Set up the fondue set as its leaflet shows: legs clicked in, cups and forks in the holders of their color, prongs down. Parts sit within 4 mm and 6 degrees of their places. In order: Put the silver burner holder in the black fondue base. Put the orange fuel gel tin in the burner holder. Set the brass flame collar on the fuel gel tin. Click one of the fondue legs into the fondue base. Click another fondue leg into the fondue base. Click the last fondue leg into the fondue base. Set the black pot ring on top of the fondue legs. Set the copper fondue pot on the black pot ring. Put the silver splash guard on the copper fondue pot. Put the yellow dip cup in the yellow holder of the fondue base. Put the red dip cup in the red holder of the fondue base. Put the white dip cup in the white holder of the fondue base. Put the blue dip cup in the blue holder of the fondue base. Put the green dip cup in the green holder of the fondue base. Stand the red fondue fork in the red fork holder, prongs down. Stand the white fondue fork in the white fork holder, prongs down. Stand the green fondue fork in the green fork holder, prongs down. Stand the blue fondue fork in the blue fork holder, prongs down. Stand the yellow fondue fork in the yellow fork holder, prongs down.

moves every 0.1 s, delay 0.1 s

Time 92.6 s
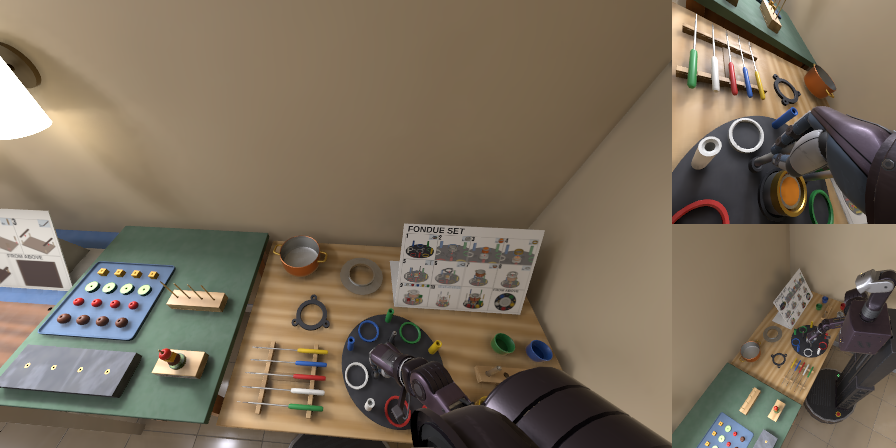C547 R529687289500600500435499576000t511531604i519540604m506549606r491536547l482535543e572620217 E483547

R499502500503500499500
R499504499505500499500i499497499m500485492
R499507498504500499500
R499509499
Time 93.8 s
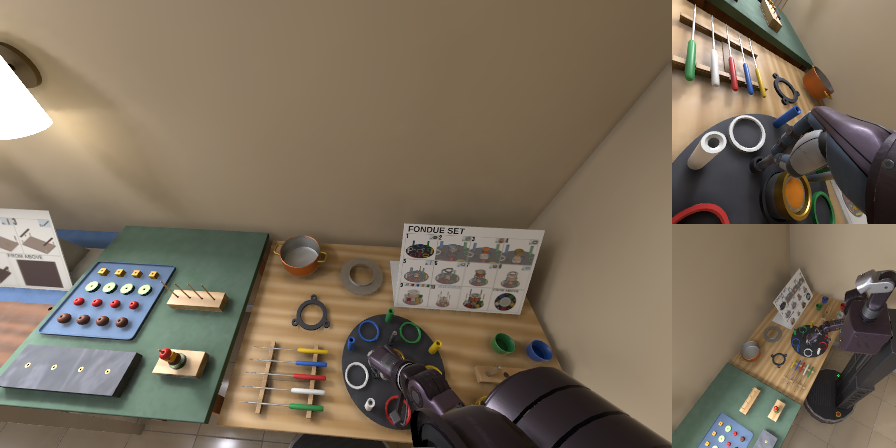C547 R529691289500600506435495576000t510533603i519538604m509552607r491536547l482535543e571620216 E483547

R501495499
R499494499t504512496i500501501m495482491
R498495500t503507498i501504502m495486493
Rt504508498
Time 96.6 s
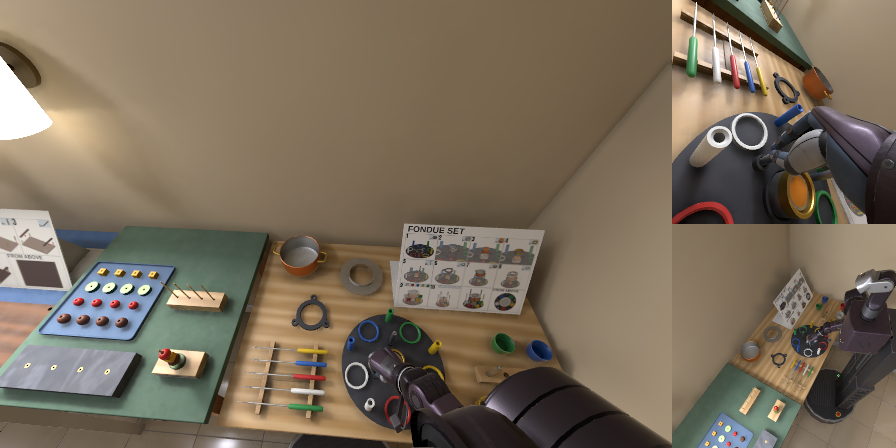C547 R529692289499600508435493576000t517533603i520541605m506548606r491536547l482535543e571620216 E483547

hold
Rt501507498i499498499m500493497
Rt499500500i500499500m503502501
Rt499497500i500501500m502505501
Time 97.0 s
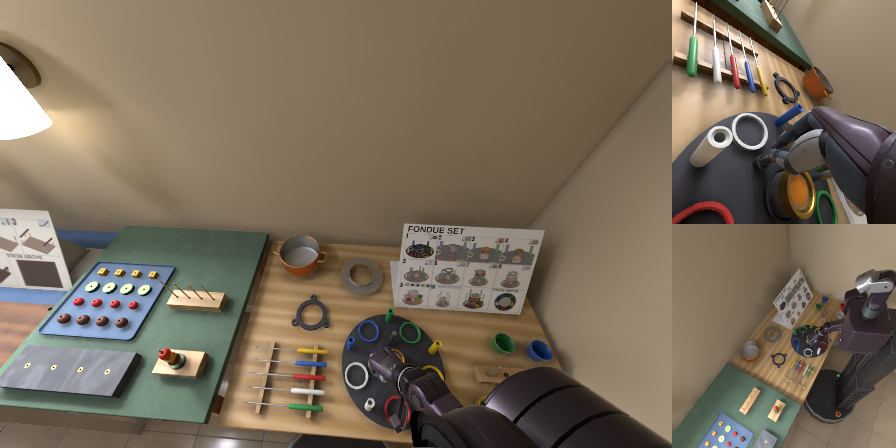C547 R529692289499600508435493576000t519533603i520543605m504546606r491536547l482535543e571620216 E483547

Rt499495500i500504500m501505500
Rt498489500i501513499m500510498r500500501l500500501
Rt497486501i501516501m500511499r500497503l500500503
Rt496491501i500513500m500508499r500498505l501498503
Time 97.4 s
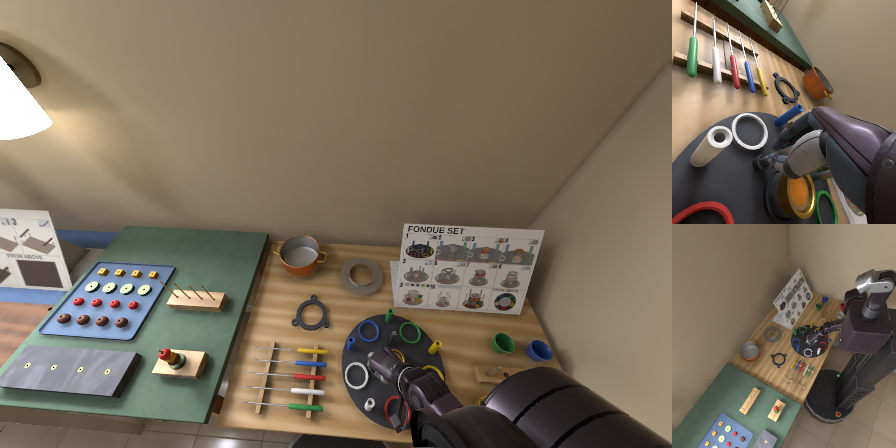C547 R529692289499600508435493576014t517526604i521549605m506555606r491536548l482535543e571620216 E483547

Rm500503500r500499503l501498505
Rr500500502
Rt499500500m500499500r500500502l500499503
R499494501499500500500
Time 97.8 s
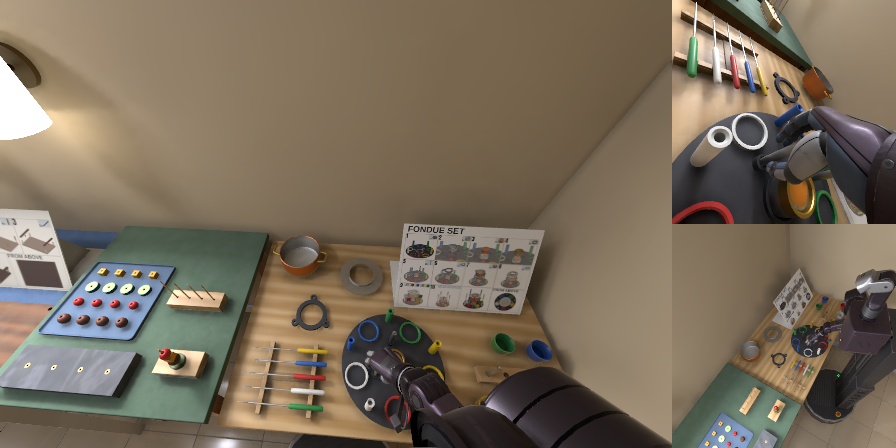C547 R529692289499600508435493576028t514519604i520559605m506561605r492534552l482533548e571620216 E483547

R500482501498500500500r500500502l500500502e501497494
R500473501497500500500r500500502
R500470502495500499500
R500475502495500499500r500500502
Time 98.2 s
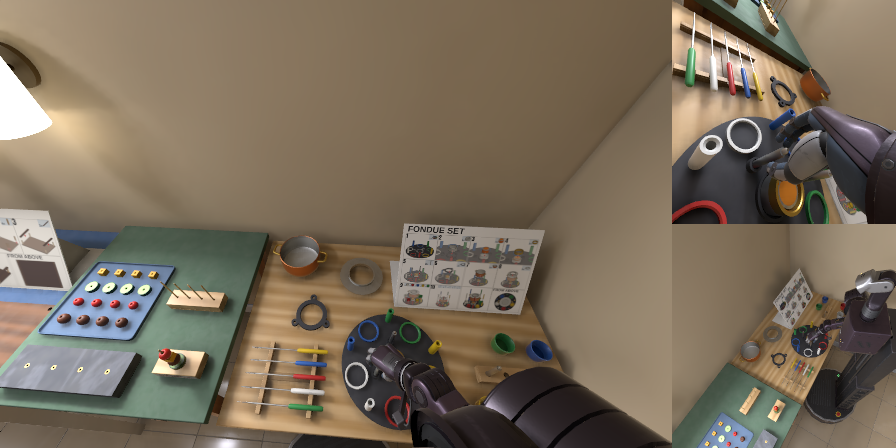C547 R529687289499600506435495576028t513519604i520559605m506560605r492534554l482533550e572619214 E483547

R500481502495500499500r500500501
R500489501
hold
R499498501
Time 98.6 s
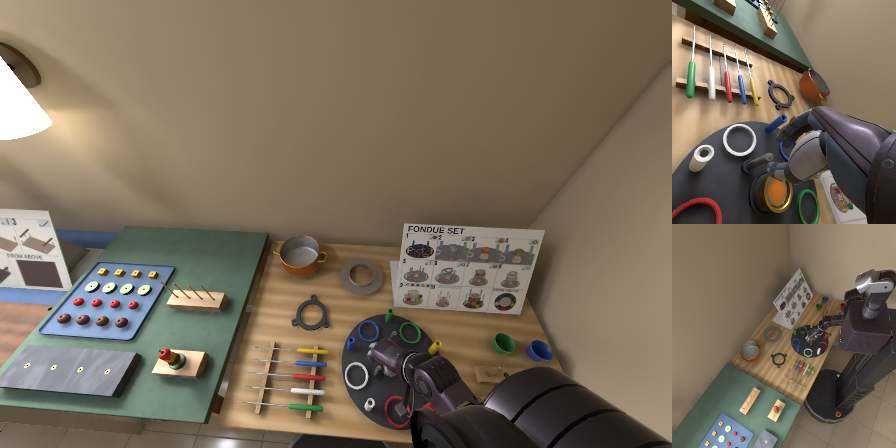C547 R530679289500600500435500576028t513519604i520559605m506560605r492534555l482533550e573618215 E483547

hold
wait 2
Rt499497501i499505501m499497498
Rt499488502i497514502m499486489
Rt500478500i497524500m499478474
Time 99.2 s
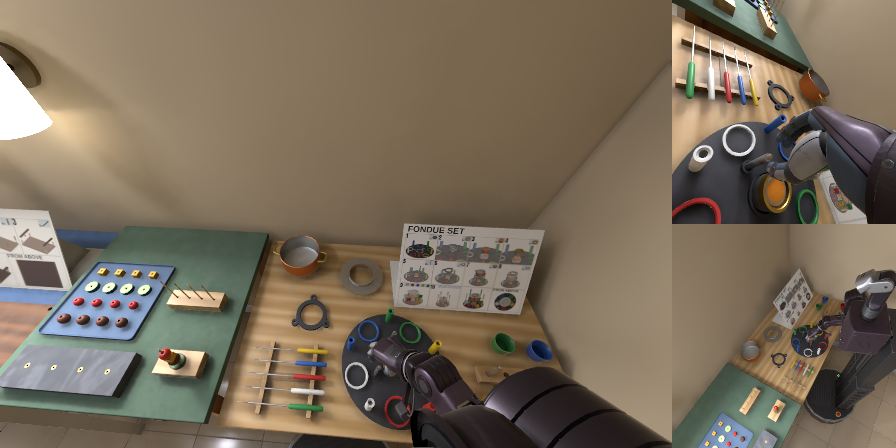C547 R530678289500600500435500576028t513519605i520560606m505559605r492534555l482533550e573618215 E483547

Rt500475498i495524497m500480466
Rt501481497i495516496m501490472
Rt500489498i496508498m501498483
Rm500500492
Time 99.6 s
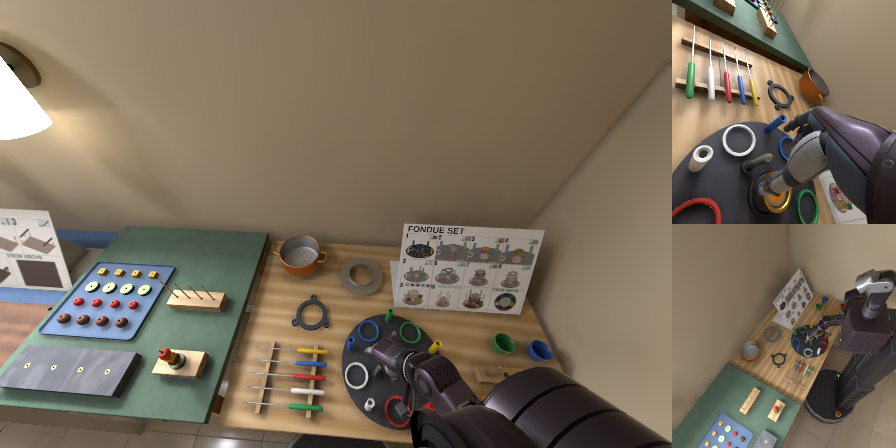C547 R530678289500600500435500576054t513494604i515586604m505536571r492534555l482533550e573618215 E483547

Rm500500496
hold
R499501500t500505502i499491502
R499503500t500512501i499483501
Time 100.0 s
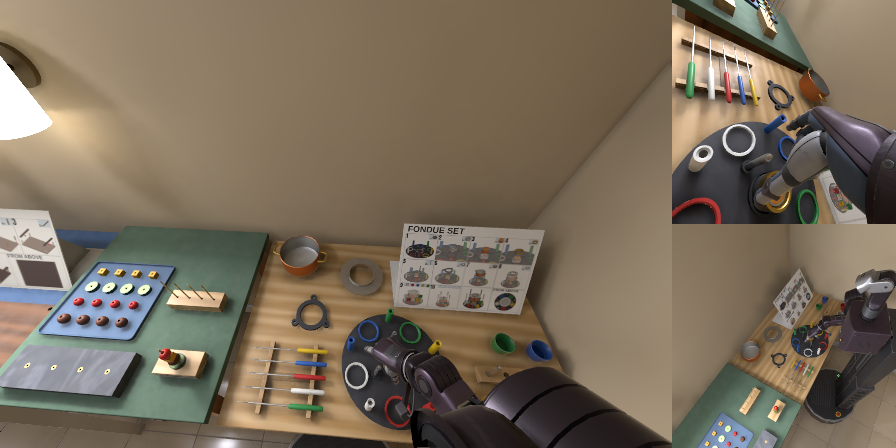C547 R530678289500600500435500576060t512489603i513589604m505536563r492534555l482533550e573618215 E483547

R499506500i500484501
R499507501t500510500i500489500
R499507501i500488500
R499507501t500505498i500488500
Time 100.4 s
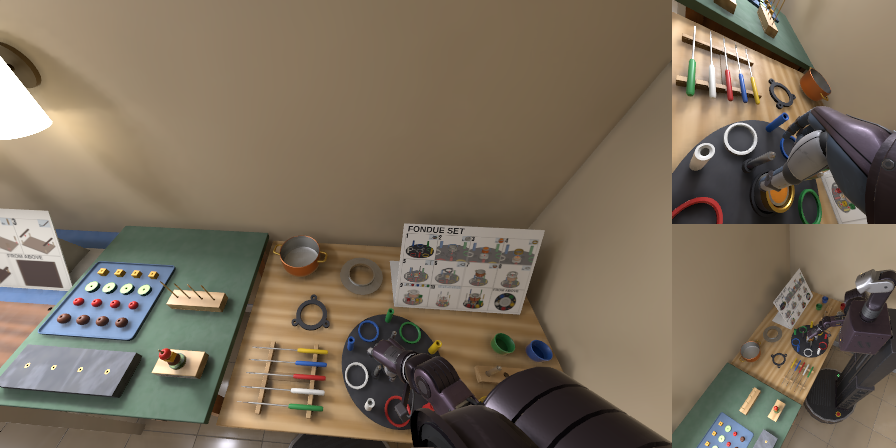C547 R530681289500600500435500576038t513503605i512571605m505536563r492534555l482533550e573618215 E483547

R499508501t500510500i500488500
R498507501t500512500i500495500
R498507501t500512500i500495500
R499507500t500510500i500495500
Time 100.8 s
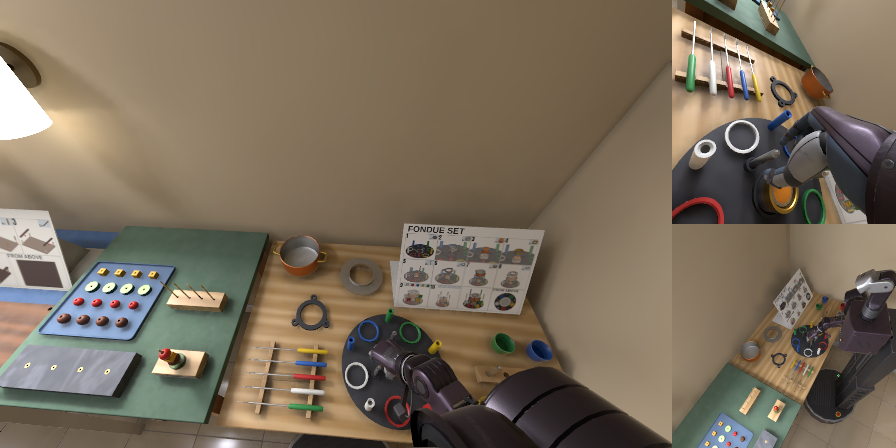C547 R530683289500600500435500576024t513511605i512559605m505536563r492534555l482533550e573619216 E483547

R499508500t500507500i500497500
R499508500t501509498i502488497m500500499r500500499l500500499
R499507501t500503500i500499500r500501500
R499507500t500507498i501492498
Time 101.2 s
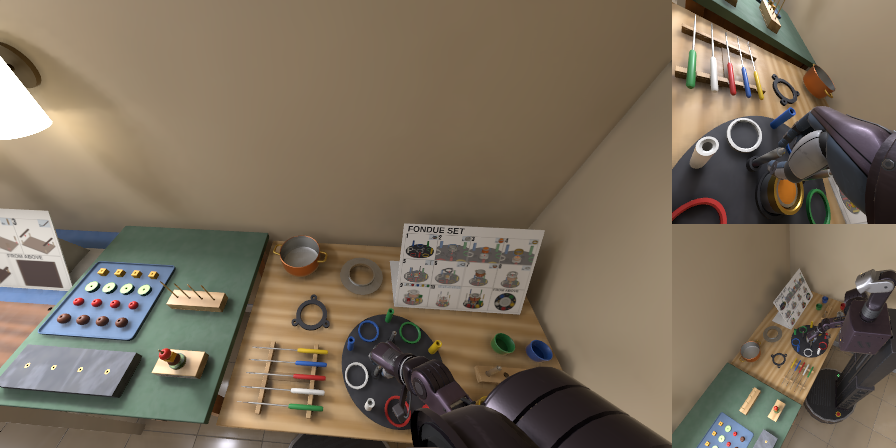C547 R530686289500600500435500576011t513521604i513554605m505536563r492534555l482533550e572620217 E483547

R499507501t501518494i502484493m500500498r500500498l501500498
R499507501t500502500i500498500m500501500r500499500l501500500
R499507501t500497502i499507502r500500501l500500501
Rt500495502i499509502
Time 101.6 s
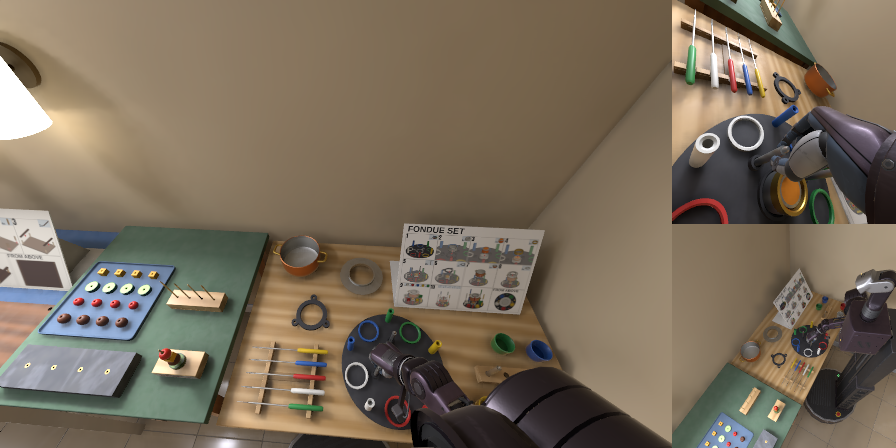C547 R530689290500600500435500576003t513527603i514548604m505536561r492534554l482533549e572620218 E483547

R499502500i499507501m500500501l500500501
Rt500499500i500502500
hold
Ri500499500
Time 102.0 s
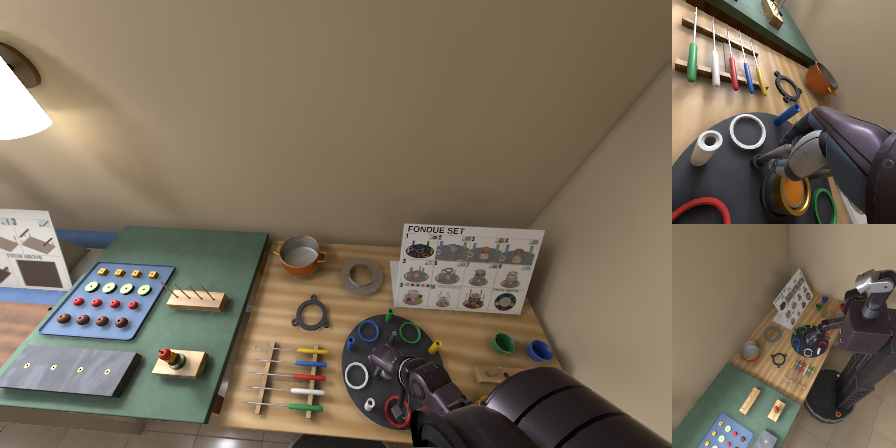C547 R530690289500600500435500576010t513523605i513555605m505537562r492534556l482533550e572620218 E483547

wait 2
Rt500505500i500496500
hold
R498500500i501495500
Rt500504500i501495500
Rt500504500i501495500
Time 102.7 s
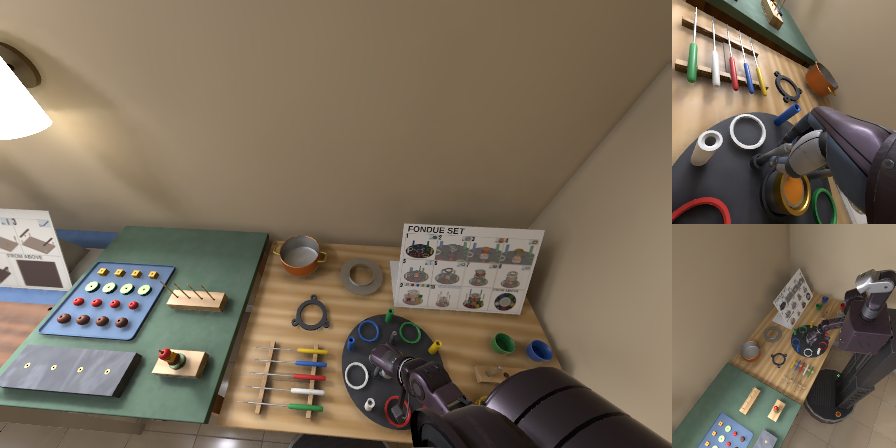C547 R530690289500600500435500576004t513527604i513552605m505537562r492534556l482533550e572620218 E483547

Rt500505498i500495498r500500499
Rt501515494i502486494m500500498r500500498l500500498
Rt503523489i504478489m500500497
Rt503525488i505477488r500500497l501500498
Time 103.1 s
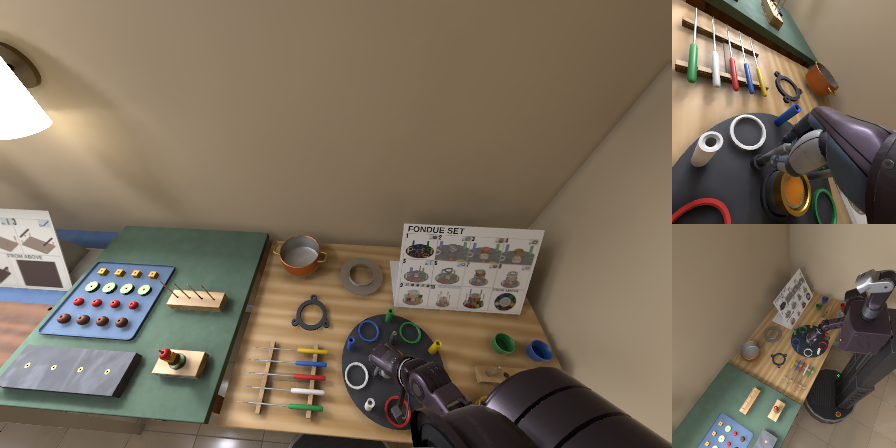C547 R530690289500600500435500576001t513529604i513549605m505537562r492534555l482533550e572620218 E483547

Rt503525488i505476487m500500497l501500498
Ri505475487m500500497r500500498
Rt503525488r500500498l500500498
Ri505474486m500500497r500500498l500500498
